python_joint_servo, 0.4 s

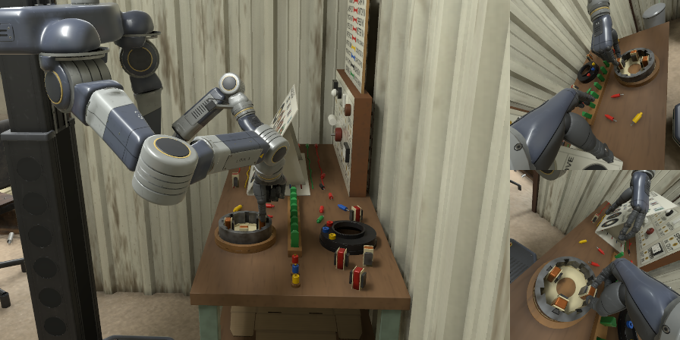R joints 39 68 -98 90 94 -55 -46, 430 -36 70, -1 -1 -100, -1 100 -1, 7, tips 15 31 124, 15 61 125, 6 45 63, -10 42 56, -22 42 51. L joints 19 11 -4 119 34 -106 -44, 398 185 121, 0 0 -100, -71 71 -1, 96, tips 15 12 123, 21 -106 124, 4 -106 125, -13 -107 122, -28 -104 102. Torso joints 559. Base. Camera 489 -1177 583, -6 94 -33, 100 6 -1
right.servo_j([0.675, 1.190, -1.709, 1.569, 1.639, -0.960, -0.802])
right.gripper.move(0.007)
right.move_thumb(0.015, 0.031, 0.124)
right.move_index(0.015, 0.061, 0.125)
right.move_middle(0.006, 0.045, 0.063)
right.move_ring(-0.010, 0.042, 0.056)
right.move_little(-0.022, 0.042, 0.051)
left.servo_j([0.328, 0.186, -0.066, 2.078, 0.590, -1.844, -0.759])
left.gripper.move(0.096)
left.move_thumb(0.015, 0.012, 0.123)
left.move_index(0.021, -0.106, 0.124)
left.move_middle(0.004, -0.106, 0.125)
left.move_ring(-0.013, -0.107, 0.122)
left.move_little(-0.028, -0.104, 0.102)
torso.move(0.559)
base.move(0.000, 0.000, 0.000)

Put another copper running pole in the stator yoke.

right.servo_j([0.673, 1.172, -1.734, 1.549, 1.634, -0.936, -0.824])
right.gripper.move(0.000)
right.move_thumb(0.017, 0.046, 0.120)
right.move_index(0.018, 0.047, 0.121)
right.move_little(-0.021, 0.042, 0.051)
left.servo_j([0.329, 0.184, -0.066, 2.077, 0.589, -1.841, -0.762])
torso.move(0.560)
